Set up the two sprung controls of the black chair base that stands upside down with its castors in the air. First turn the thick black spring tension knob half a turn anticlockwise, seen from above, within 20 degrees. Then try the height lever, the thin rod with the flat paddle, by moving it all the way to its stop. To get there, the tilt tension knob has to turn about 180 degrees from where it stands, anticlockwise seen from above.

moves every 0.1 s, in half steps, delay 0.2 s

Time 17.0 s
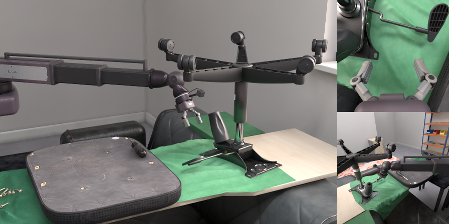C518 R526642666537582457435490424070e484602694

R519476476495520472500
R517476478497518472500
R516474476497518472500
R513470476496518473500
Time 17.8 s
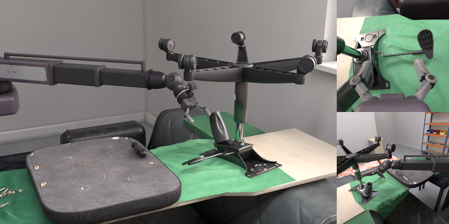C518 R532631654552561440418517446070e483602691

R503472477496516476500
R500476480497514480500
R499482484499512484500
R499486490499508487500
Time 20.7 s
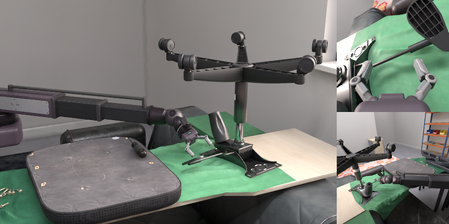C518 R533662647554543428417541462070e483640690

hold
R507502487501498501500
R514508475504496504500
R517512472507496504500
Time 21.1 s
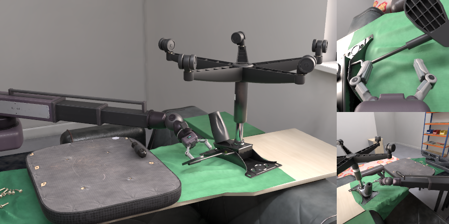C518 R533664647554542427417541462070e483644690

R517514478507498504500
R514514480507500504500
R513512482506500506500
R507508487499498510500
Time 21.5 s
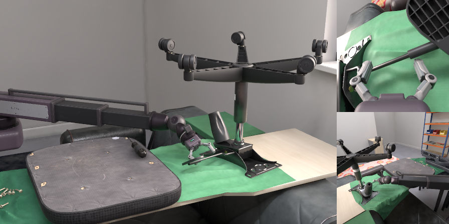C518 R536666641555547430417540461070e486644684

R503504494491500517500
R500500497486500520500
R500496500483500520500
R497494500486500514500
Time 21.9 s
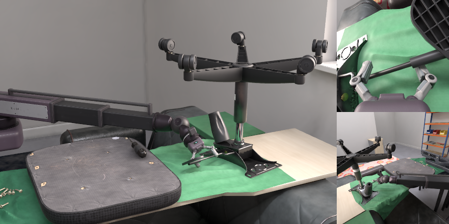C518 R538668639551550430414533461070e490644681

hold
hold
hold
hold
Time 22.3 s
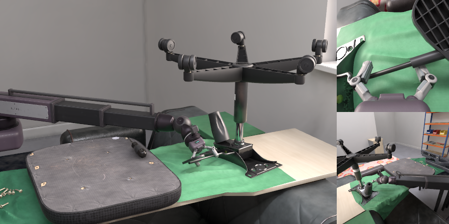C518 R538668638548549427413527460070e491644682

R496494499484500521500
R499492501477498531500
R497486500470498535500
R500478500462496538500
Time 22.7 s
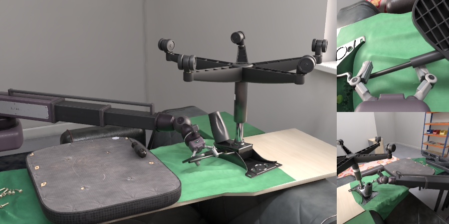C518 R538667638547547426412524459070e491644683

R499476499457496542500
R499472499456496543500
R503474500457494542500
R503478500460494542500
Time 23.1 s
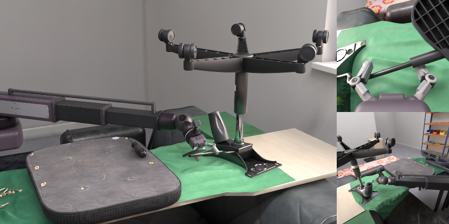C518 R538663639545540420411514457070e493644685

R500484500
hold
hold
hold
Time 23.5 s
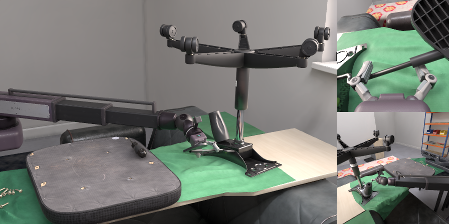C518 R539660639544534417411509456070e493644687

hold
R499490499471496539500
R501486499469494539500
hold
R500490500
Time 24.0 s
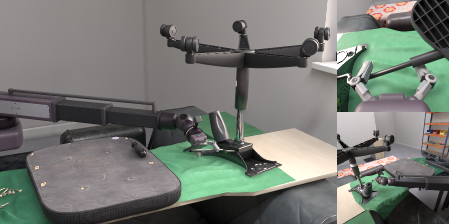C518 R539660639544533417411508455070e493644687

hold
R497494497473496541500
hold
R499494499
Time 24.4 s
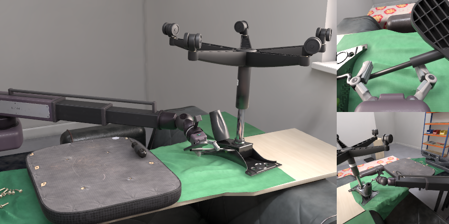C518 R539659639545532417411508455070e494644687

hold
R499494499
hold
R499492499
hold
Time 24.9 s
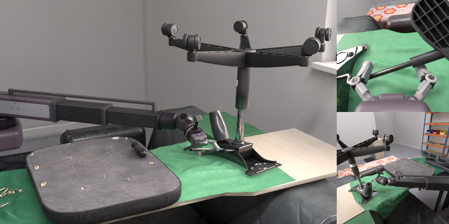C518 R539659639545532416411507455070e494644687

R499496499476496541500
R497500497477498542500
R497498497
R499500499476496544500
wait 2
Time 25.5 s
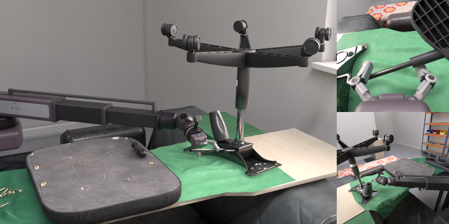C518 R539660639544534417411508456070e493644687

R499492499
hold
hold
hold
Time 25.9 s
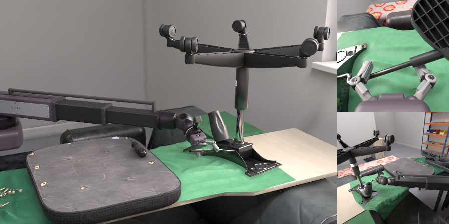C518 R538660639544535417411508456070e493644687

R499500499478496538500
R497504497486498531500
R497512497493498527500
R496516499500500523500
R493520499503502520500
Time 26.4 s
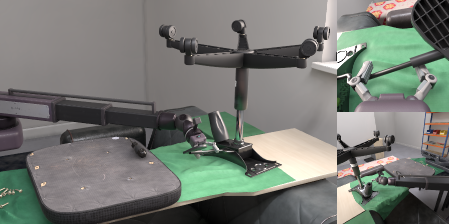C518 R538662639545537419411512456070e493644686

R493520501504502518500
R494516503504504516500
R496514504503504514500
R497510503498502516500
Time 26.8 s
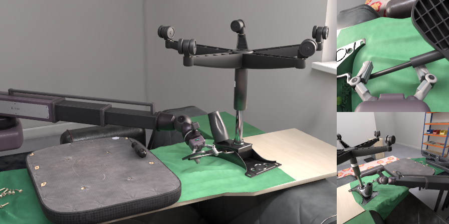C518 R538666639546545424411522459070e492644684

hold
hold
hold
hold
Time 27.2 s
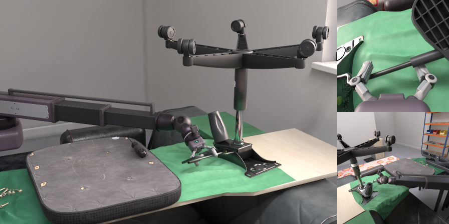C518 R537668639546550426411526462070e492644683

hold
R499502501497500506500
R500504503506500494500
R500500503510498487500
R500498503510498485500
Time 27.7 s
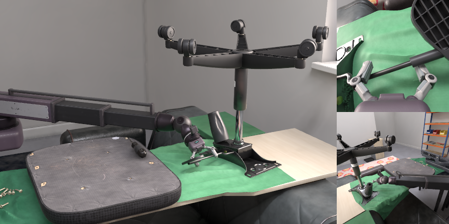C518 R537669639547550428412529463070e491644683

R497496508503500489500
R489488517496502493500
R476480527489502491500
R466472528485500490500
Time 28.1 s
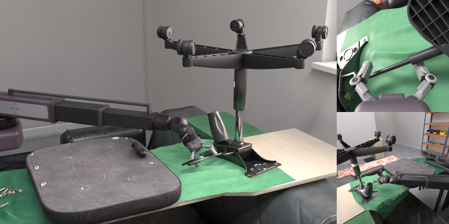C518 R537668641553549430416540464070e488644682

R452462525480500486500
R440456519478500483500
R438456516478500483500
R442458515479500484500
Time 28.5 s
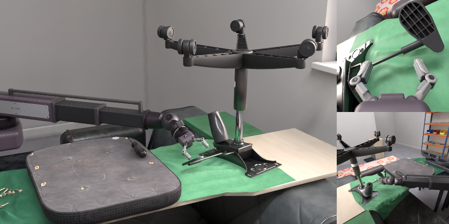C518 R528661646556535425419542459070e479644690

R453464512483500486500
R462472510486500489500
R473480507490500493500
R482486507494500494500
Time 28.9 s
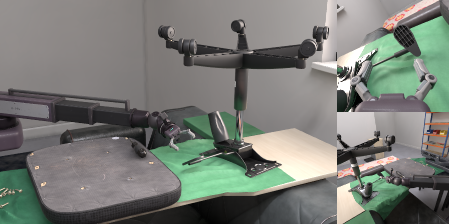C518 R516653649559518421424545453070e465644695

R490492504497502497500
hold
R500500500500500500500
hold
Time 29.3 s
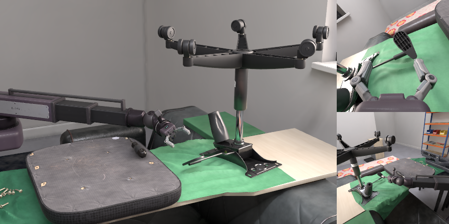C518 R513650650559513420425545452070e460644697

hold
hold
hold
hold
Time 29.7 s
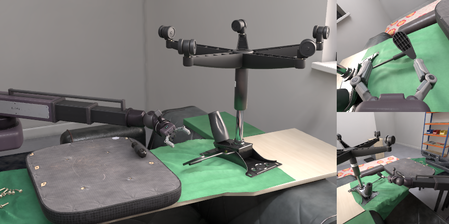C518 R513650650559513421425546452070e460644697

hold
hold
hold
hold
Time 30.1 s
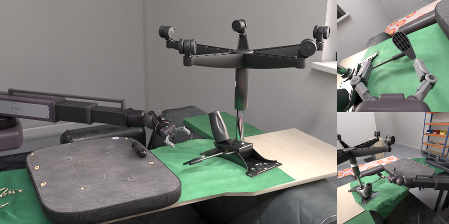C518 R513650650559514421425546452070e460644697

hold
hold
hold
hold
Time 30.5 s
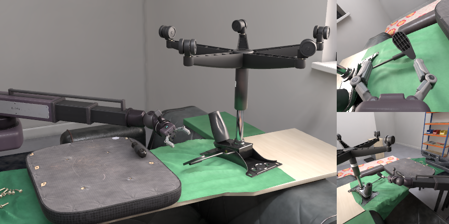C518 R513650650559514421425546452070e460644697

hold
hold
hold
hold
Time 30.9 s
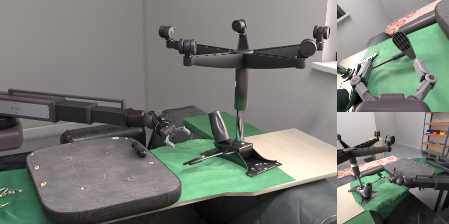C518 R513650650559514421425546452070e460644697

done
